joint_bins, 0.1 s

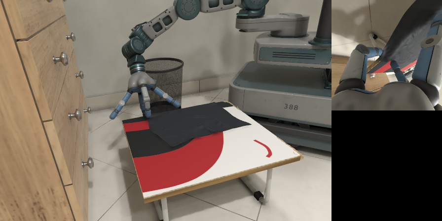R joints -27 -8 88 41 -52 44 -60, 469 507 214, -40 41 -82, -58 58 57, 36, tips 0 -27 158, 124 0 138, 0 28 158, -124 0 138. Torso joints 79. Camera 13 1151 609, 45 -78 -44, -88 -47 -6

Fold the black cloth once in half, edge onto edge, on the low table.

128 129 128 127 127 129 128 43 128 129 128 128 128 128 128 127 128 128 128 128 128
